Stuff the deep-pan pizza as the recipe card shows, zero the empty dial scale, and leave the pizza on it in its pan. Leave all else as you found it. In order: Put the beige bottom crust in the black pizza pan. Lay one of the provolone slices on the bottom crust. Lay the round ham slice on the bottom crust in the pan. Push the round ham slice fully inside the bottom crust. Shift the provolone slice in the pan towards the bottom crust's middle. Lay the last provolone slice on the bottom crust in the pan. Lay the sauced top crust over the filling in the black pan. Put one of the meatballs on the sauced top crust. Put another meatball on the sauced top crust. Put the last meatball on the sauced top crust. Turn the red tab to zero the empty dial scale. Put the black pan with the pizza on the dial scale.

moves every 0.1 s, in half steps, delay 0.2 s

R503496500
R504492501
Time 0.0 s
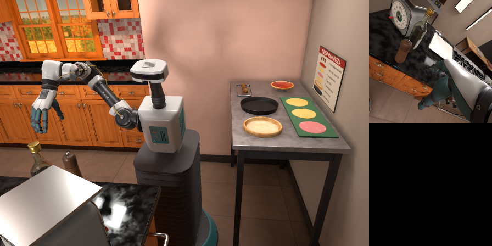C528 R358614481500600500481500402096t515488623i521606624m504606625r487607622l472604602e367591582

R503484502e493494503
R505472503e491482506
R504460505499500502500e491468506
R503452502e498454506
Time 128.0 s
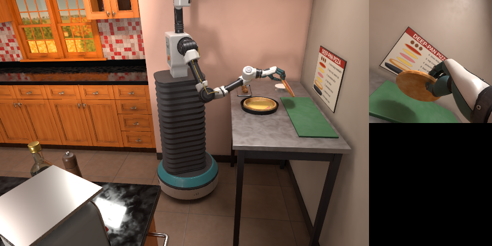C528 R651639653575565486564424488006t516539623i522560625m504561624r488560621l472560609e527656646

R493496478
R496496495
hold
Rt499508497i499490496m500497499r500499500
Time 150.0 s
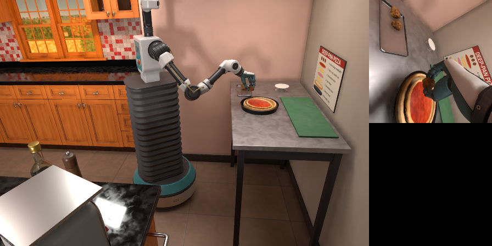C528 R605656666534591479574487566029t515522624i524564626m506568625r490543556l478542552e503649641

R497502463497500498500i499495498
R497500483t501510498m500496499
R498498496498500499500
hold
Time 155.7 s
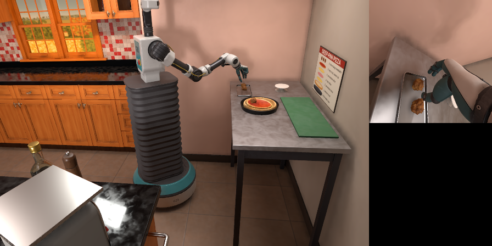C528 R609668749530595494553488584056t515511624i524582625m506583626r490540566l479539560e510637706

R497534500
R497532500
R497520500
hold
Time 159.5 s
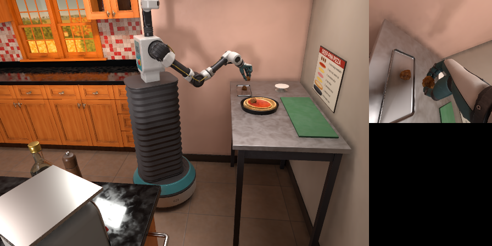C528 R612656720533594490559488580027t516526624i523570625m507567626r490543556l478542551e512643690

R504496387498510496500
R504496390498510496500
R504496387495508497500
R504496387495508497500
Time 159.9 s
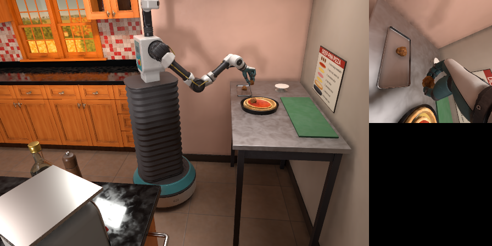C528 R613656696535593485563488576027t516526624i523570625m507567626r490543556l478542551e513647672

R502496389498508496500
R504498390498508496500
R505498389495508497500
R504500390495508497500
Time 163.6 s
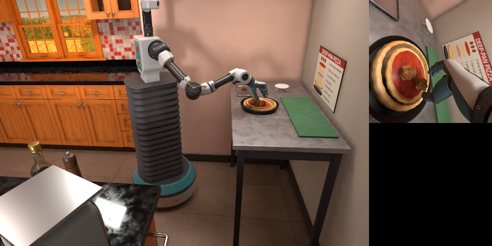C528 R617662639538589475573488568055t515512624i523582626m507583625r490541562l479540556e506639628

R484490613500476500500
R483496618500474500500r500499501
R482494615500474500500r500499501
R481494617500474500500l501499501
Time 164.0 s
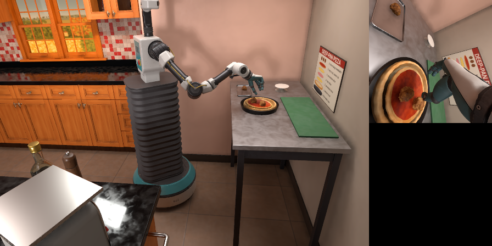C528 R615657657541589480563488576056t515511624i524582626m507582625r490541565l478540559e508643636

R482494615500474500500r500500501
R481496617500474500500
R482494615500476500500
R484494613500476500500
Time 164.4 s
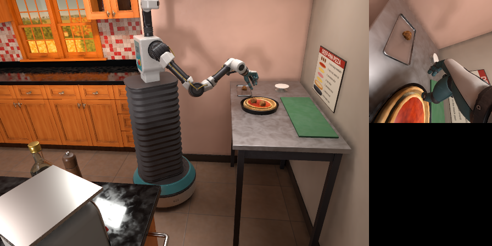C528 R612656681544589488548488587056t515511624i524582626m507583625r490540566l479539560e511647653

R482494615500474500500
R481498614500474500500
R482502615501474498500
R483510611500476500500
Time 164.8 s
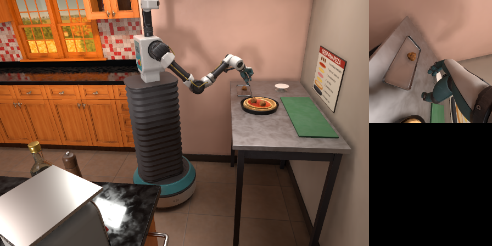C528 R609656705545589496532488594056t515511624i524582626m507583625r490540566l479539560e512648671

R485514590500482500500
R488514565500486500500
R492510536
R497502515501496498500
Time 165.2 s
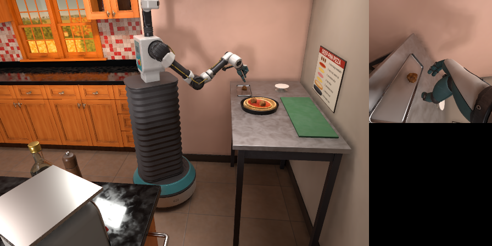C528 R606659728545589503516488598056t515511624i524582626m507583625r490540566l479539560e512645687

R498498503
hold
hold
hold
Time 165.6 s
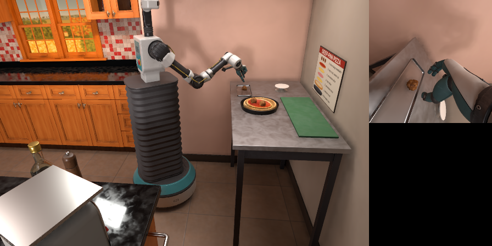C528 R606660732545589506512488599056t515511624i524582626m507583625r490540566l479539560e511645689

R503520502
R509542501
R509552501499502502500
R506546502500502500500
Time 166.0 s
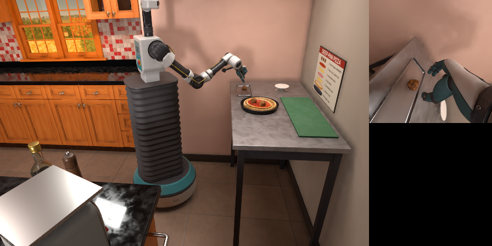C528 R606663733545589506512488599056t515511624i524582626m507583625r490540566l479539560e511645689

R500540503
R499536502
R497534500
R497532500
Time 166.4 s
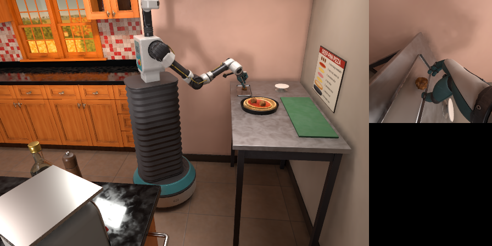C528 R608673733545589505513488598056t515511624i524582626m507583625r490540566l479539560e510646689

R497520500
hold
hold
hold
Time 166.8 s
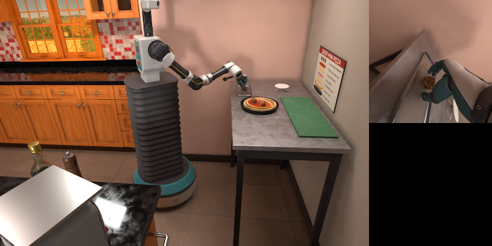C528 R608679732545589505513488598056t515511624i524582626m507583625r490540566l479539560e509647688

hold
Rt500505500i500495500m500495500
hold
Rt500505500i500495500
Rt500504500i500494500m500495500
Rt500504500i500494500m500495500
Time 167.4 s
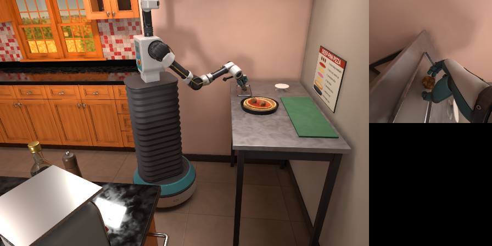C528 R608679732545589505513488598049t515514624i524578626m507579625r490540566l479539560e509647688

Rt500504500i500493500m500495500
Rt500504500i500493500m500495500
Rt500504500i500493500m500495500
Rt500499500i500493500m499500500
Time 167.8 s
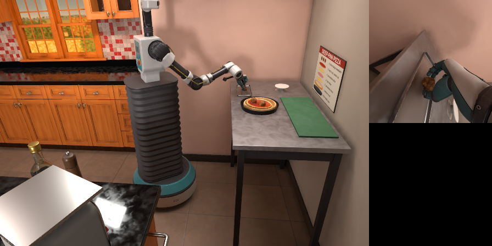C528 R608679733545589505513488598039t515519625i524571626m507574625r490540566l479539560e509647688

Rt500502500i499498500m500499500
Rt500507499i499497499m500498499r500500499l500500499
Rt501513498i499496498m500495499r500500497l500500497
Rt501514497i499494498m500495498l501500497
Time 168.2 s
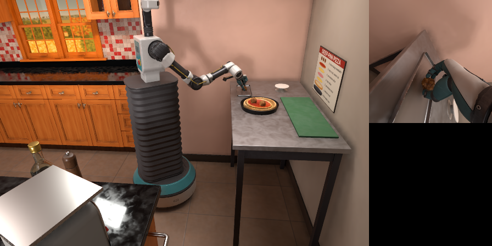C528 R608679733545589505513488598035t515518625i524566626m506572625r490540566l479539560e509647688

Rr500500497
Ri499492498m500494498r500500497l501501497
hold
Rr500500497
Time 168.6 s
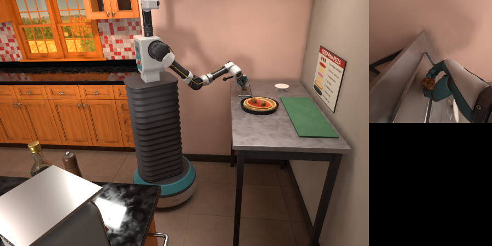C528 R608679733545589505513488598031t515522624i524566626m507571625r490540563l479539557e509647688

Rr500500497l500500498
R497484500
R497462500r500501497l500500498
R498440496
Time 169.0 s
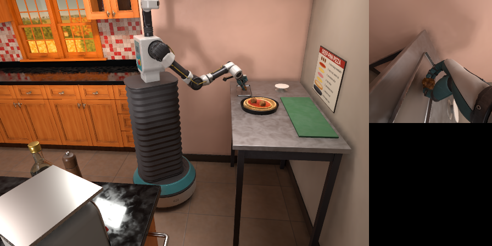C528 R608679733545589505513488598029t515523624i524565625m507569624r490540559l479540554e509647688

R499432487500502500500
R504430471500508500500r499501499l500501499
R507426451500512500500
R510434431500518500500
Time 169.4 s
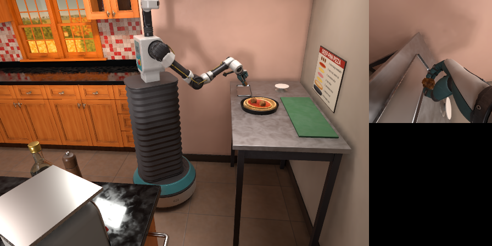C528 R608668731545589505514488598028t515524624i524564625m507569624r491541557l479540552e511645688

R512450413500524500500r500501499l500501499
R515472403500526500500
R516488398500526500500
R516496398500528500500
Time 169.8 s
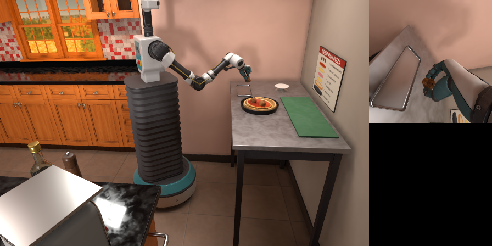C528 R611656715546589498528488595027t515524624i524564625m507569624r490542556l478541551e513645681

R517496399500528500500
R517496399500528500500
R518496398500528500500
R516498398498528499500
